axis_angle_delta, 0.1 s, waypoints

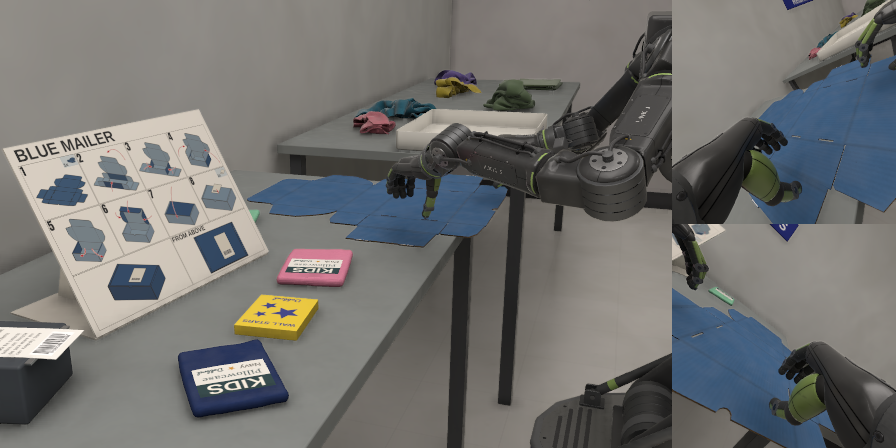R 401 -46 66, 53 0 -85, 85 -1 53, 37, tips 15 21 124, 21 73 125, 4 73 125, -12 73 122, -27 75 109. L 494 226 69, 20 -30 -93, -69 63 -35, 57, tips 15 -11 124, 21 -83 126, 4 -83 125, -12 -83 122, -28 -85 109. Base. Camera 113 1606 466, 36 -89 -30, -93 -37 -1

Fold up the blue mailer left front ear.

right position: -1.5 0.1 -0.8; rotation: 0.01 -1.00 0.01 5.5; gripper: 3.7; thumb: 0.0 0.0 0.0; middle: 0.0 0.0 0.0; little: 0.0 0.0 0.0
left position: -1.0 -0.2 -0.1; rotation: -0.41 -0.50 -0.77 4.5; gripper: 5.7; thumb: 0.0 0.0 0.0; index: 0.0 0.0 0.0; middle: 0.0 0.0 0.0; ring: 0.0 0.0 0.0; little: 0.0 0.0 0.0
base: 0.1 0.0 0.0
